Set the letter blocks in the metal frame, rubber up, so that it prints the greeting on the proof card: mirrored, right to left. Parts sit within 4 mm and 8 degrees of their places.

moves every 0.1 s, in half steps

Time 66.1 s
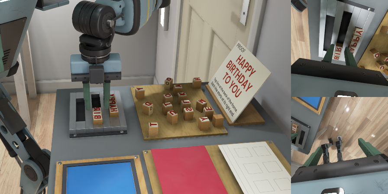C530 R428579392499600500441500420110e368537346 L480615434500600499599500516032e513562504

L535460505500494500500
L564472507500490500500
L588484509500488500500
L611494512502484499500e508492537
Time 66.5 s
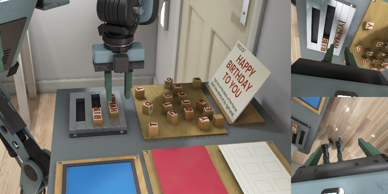C530 R428579392499600500441500420110e368537346 L495609436500600499597500524032e515559510

L623500512502480499500e506494534
L617506511500482500500e504500528
L600510509500486500500
L574514508500488500500
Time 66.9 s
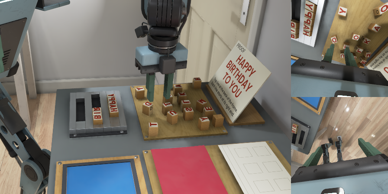C530 R428579392499600500441500420110e368537346 L518611438499600499593501536032e516559516

L549514504499492498500
L524510502
hold
hold
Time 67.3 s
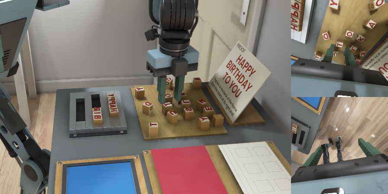C530 R428579392499600500441500420110e368537346 L523612439500600499593500538032e516560516

hold
hold
L497510502
L494518506
L494526506
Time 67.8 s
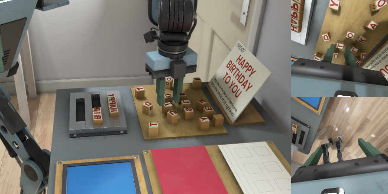C530 R428579392499600500441500420110e368537346 L522614439500600499593500538032e516561517

L498526504
L501522502
L500516500
hold
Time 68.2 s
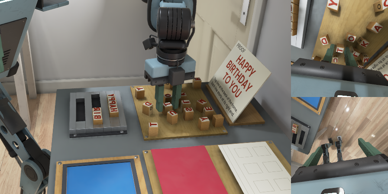C530 R428579392499600500441500420110e368537346 L522619440500600499593500538032e516563517

L500502500
L500500500500500500468
hold
hold
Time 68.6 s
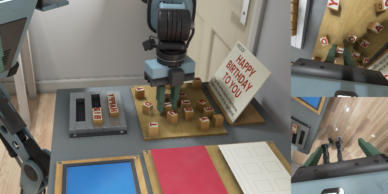C530 R428579392499600500441500420110e368537346 L522619440500600499593500538021e516563517

hold
hold
hold
L500486500
L500470500
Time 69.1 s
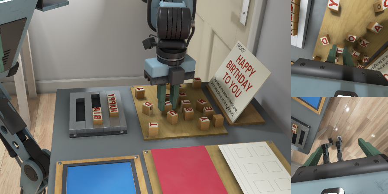C530 R428579392499600500441500420110e368537346 L522617440500600499593500538020e516563517

L500456500
L497452499500498500500e500472496
L495460499500488500500
L488474500500474500500
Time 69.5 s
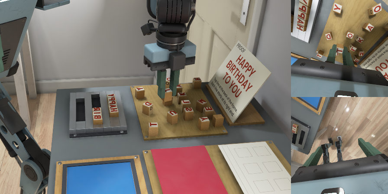C530 R428579392499600500441500420110e368537346 L521608440500600499590500544020e516558517

L478486501500454500500
L468492500500436500500
L458496499501418502500e500492496
L451498499501408502500e499488494
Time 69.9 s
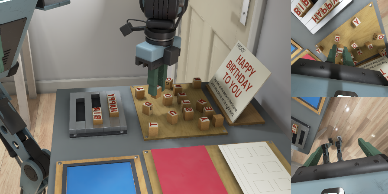C530 R428579392499600500441500420110e368537346 L513607440500600499557501582020e516557517

L449498500500404500500
L451498499500404500500
L450500501500402500500
L449498500500402500500e498494489
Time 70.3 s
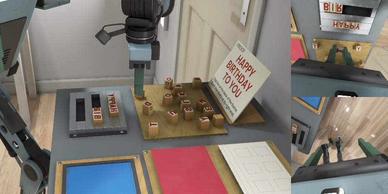C530 R428579392499600500441500419110e368537346 L503606440500600499489501599020e515556517

L451500499501402502500e498490489
L451500499501402502500e498492489
L452500500500404500500e497492488
L450500501500404500500
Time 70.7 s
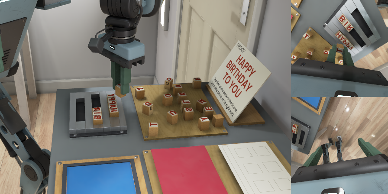C530 R428579392499600500441500420110e368537346 L492607440500600499426501568020e515554514

L449500500500402500500
L451502499501404502500
L456502500501412502500e495494480
L462504499500424500500e497488488
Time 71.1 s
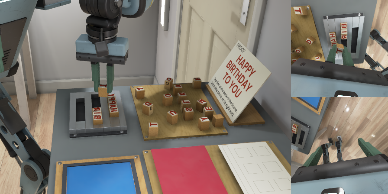C530 R428579392499600500441500420110e368537346 L482607439500600499400500508020e514554510

L474516499500444500500
L484530500500464500500
L491540501500482500500
L496536500498494501500
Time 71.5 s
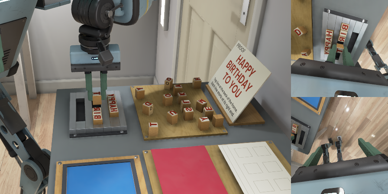C530 R428579392499600500441500419110e368537346 L479614439500600499401500484020e514555508

L498522501
L498508501500500500500
hold
hold
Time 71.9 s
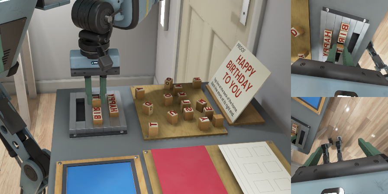C530 R428579392499600500441500420110e368537346 L478615439500600499401500484020e514557508

L501504497
L501508495
L501512495
L501514497
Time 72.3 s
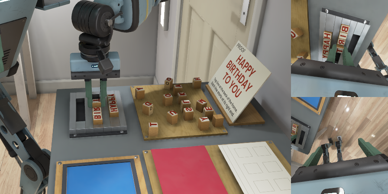C530 R428579392499600500441500420110e368537346 L478617439500600499401500484020e514558508

L501514497
L501512495
L501510495
L499508498
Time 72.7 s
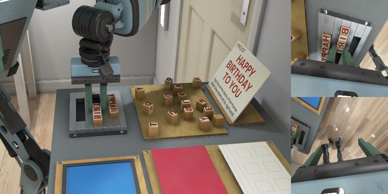C530 R428579392499600500441500420110e368537346 L479620438500600499401500484020e514560507

hold
hold
L500502500500500500512
hold
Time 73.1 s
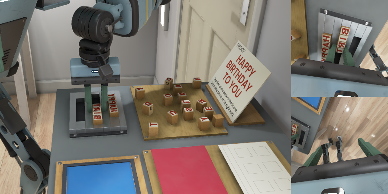C530 R428579392499600500441500420110e368537346 L479620438500600499401500484030e514560507

hold
hold
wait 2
L497484499
L500466500
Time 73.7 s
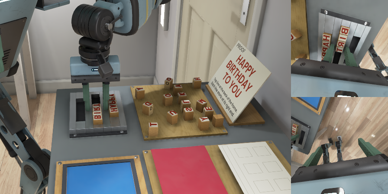C530 R428579392499600500441500420110e368537346 L479618438500600499401500484032e514559507

L513458506
L528462516
L549474529e508482546
L570486540e510490566
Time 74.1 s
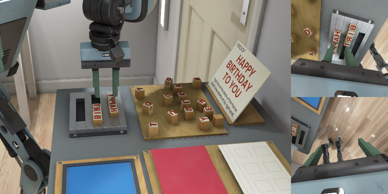C530 R428579392499600500441500419110e368537346 L486611442500600499401500484032e515555512

L587492551e510498580
L598494557e505500580
L601496559500502500500e500498576
L600498557
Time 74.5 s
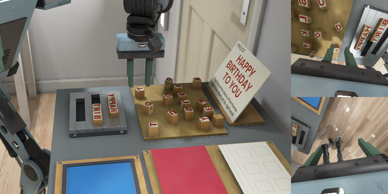C530 R428579392499600500441500420110e368537346 L507610454500600499401500485032e516555530

L601500559
L599504558502500499500
L599506558
L598506557
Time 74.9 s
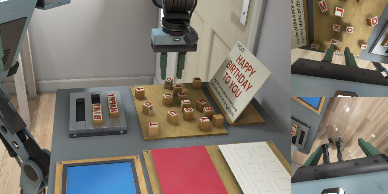C530 R428579392499600500441500420110e368537346 L529610467500600499401500485032e515557542

L591506553500502500500e494498529
L578508547
L556510532
L538512522
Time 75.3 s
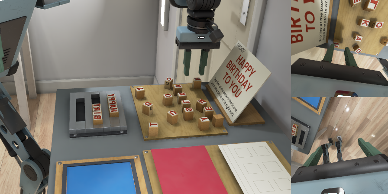C530 R428579392499600500441500420110e368537346 L543612476500600499401499486032e514557547

L518506508
hold
L500500500
hold
L500502500
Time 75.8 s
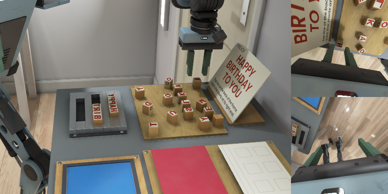C530 R428579392499600500441500420110e368537346 L545613477500600499401500486032e513558548

L502508496500502500500
L503516494500506500500
L503524494
L502526496
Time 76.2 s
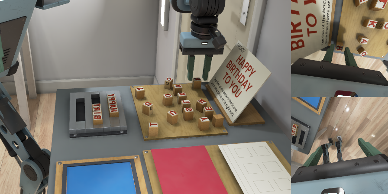C530 R428579392499600500441500420110e368537346 L546617475500600499401500489032e514559546

L500522500
L500514500
L500508500
hold
